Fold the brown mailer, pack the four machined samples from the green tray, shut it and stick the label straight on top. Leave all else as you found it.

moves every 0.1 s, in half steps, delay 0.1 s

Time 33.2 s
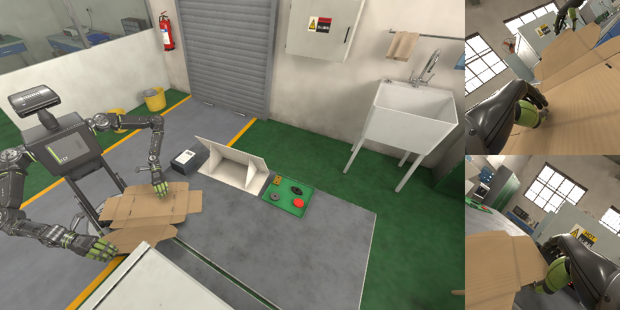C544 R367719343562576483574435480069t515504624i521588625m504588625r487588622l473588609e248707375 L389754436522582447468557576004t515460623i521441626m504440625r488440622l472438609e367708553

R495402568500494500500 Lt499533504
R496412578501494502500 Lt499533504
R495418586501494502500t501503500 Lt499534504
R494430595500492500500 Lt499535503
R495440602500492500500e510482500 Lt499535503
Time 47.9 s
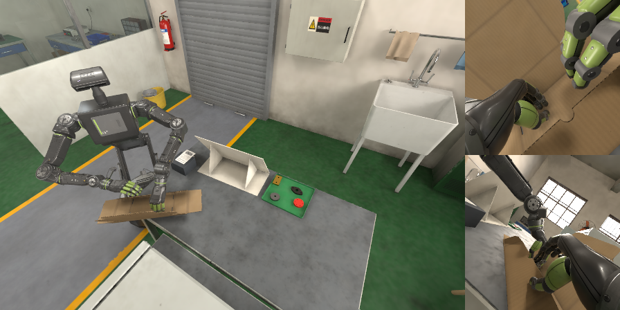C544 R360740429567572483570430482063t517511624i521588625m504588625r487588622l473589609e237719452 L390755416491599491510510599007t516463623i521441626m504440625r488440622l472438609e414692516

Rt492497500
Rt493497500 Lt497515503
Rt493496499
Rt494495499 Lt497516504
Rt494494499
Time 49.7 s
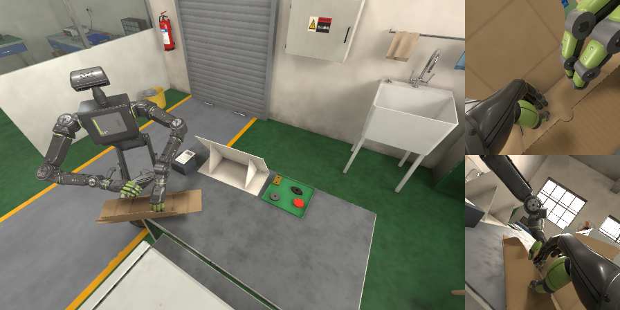C544 R361740429568572483569430482068t514506625i521588625m504588625r487588622l473589609e237719452 L389754416491599490510510599009t515465624i521441626m504440625r488440622l472438609e414692516

L501500498500500500500
hold
hold
Lt499505501
Lt499503501
L499498502t500501501
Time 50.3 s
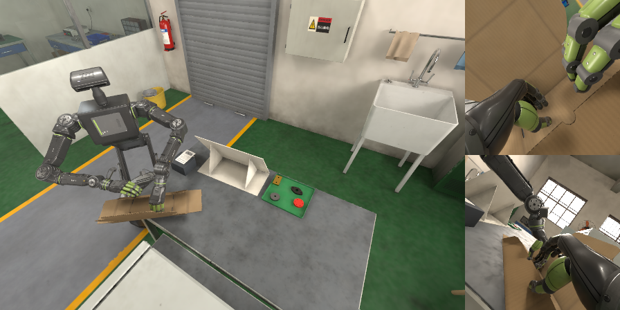C544 R361740428568572483570430482068t515505624i521588625m504588625r487588622l473589609e237719452 L390753415491599490510511599021t513476626i521441626m504440625r488440622l472438609e414692515

Lt500499500
Rt497495499 Lt500498500
Lt500495499
R497506505t498503500i500494500m500494500r500495500l500497500 Lt501499499i500494500m500495500r500495500l500495500
R495490533t500512500i500488500m500488500r500489500l500490500 Lt501513498i500483500m500483500r500488500l500485500
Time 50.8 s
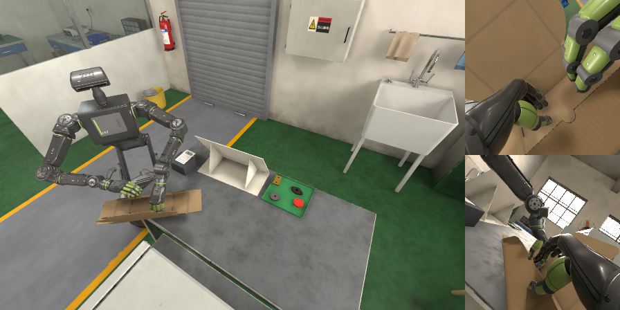C544 R361740428567572483570431482071t514502624i521588625m504588625r487588622l473589609e237719452 L390754415491599491510510599017t514473626i521441626m504440625r488440622l472438609e414691516

R493474563t501513501i500488500m500488500r500489500 Lt502530497i500478500m500477500r500474500l499474500
R491482576498504499500t501512500i500495500m500495500r500495500 Lt502542495i500468500m500474501r500467500l499474498
R488490572500512500500t501504500i500497500m500497500r500497500 Lt501538494m500480501l500481496
R483466552503524508500t501503500l499499500 Lt502521496i500485499m500485500r500486499l502491497
R475434528508532515500i500498500 Lt499498501m500492499l501495498
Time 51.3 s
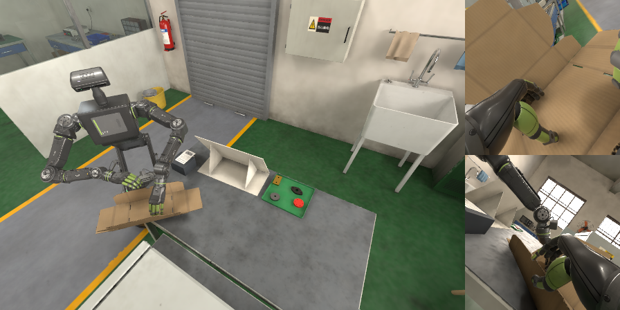C544 R359738443566572480569431480045t515517624i521576625m504577625r488578622l473579609e235729458 L390753415491599491510510599090t516513622i521406626m504410626r487405622l471407608e414691516

R466424505512534520500t501507499i500495499m500497499l500499500e527466473 Lt499487504l500497499
R462438486516532522500t500502500i500499500m500499500 Lt498487504
R461468462520526519500i500501500m500501500
R460498442525522517500 Lt500495501
R459512430526520515500t500499500i500502500 Lt500496500
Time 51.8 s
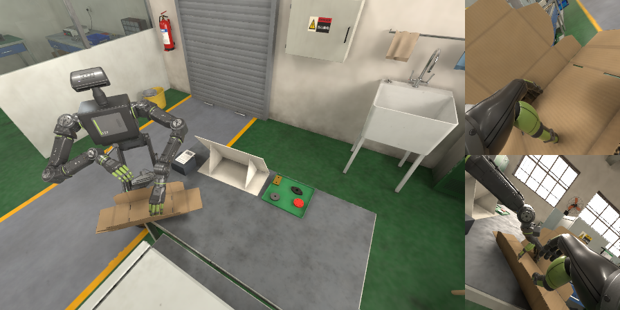C544 R350723442547584474570446452039t515520624i521573625m504574625r488576622l473578609e240723454 L390753415491599491510510599090t515507624i521401625m504402625r487401622l472402605e414691516

R458512427526520515500 L497494501
R459512430527520513500 L500480509504500497500
R458516432525518513500 L506462514501500498500
R454526436518512509500e474484498 L527446509494500504500t500501500
R447538440512508504500e457494505 L552440499486498511500
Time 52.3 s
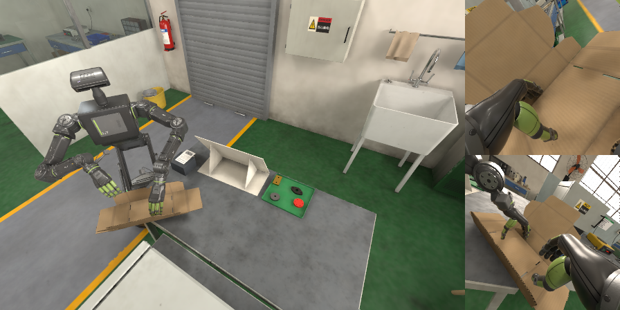C544 R337728422531595490563472428042t515519624i521575625m504575625r488576622l473578609e234716451 L391748416492599491511510599086t515503624i521401625m504402625r487401622l472401605e416689518

R440552445504502497500 L573450492478498516500
R438562451496496494500 L588468490476496517500t500501500
R437566452495494493500 L596482488478494513500
R441562457496494491500 L596492488481494511500
R462538474 L594506487486492506500
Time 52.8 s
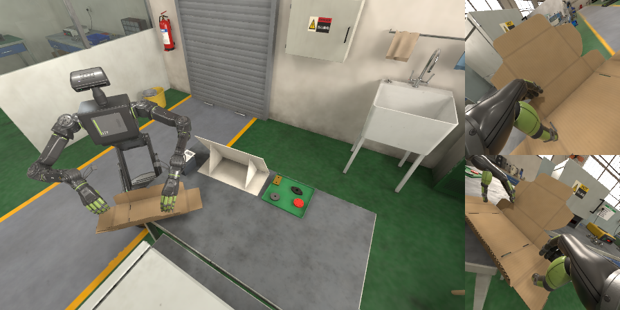C544 R321744408534594492563471428042t515519624i521575625m504575625r488576622l473578609e218720458 L412739413480594472505529596088t515505624i521401625m504402625r487401622l472401605e418696524

R484512492 L592514486490490502500
L587518488492488498500
L581518490494488499500
L555514494496492498500
hold
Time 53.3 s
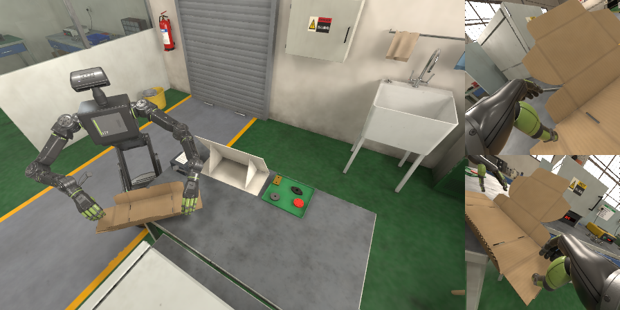C544 R318747406536593491563469429042t515519624i521575625m504575625r488576622l473578609e217720459 L434743409480591463496537593088t515505624i521401625m504402625r487401622l472401605e412701516

hold
hold
hold
hold
R499498502
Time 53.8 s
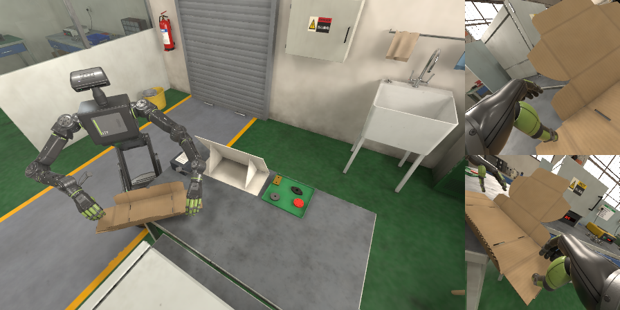C544 R318747406536593492563469429042t515519624i521575625m504575625r488576622l473578609e217720459 L437743408481591463495537593088t515505624i521401625m504402625r487401622l472401605e411701514

R500498504 L496496503
R499498506
R498498504 L498496504
hold
hold
R503498477494486504500t500505500i500495500m500495500r500494499l500496500 L487506512494494499500t500502500i500498500m500497500r500498500l500498499
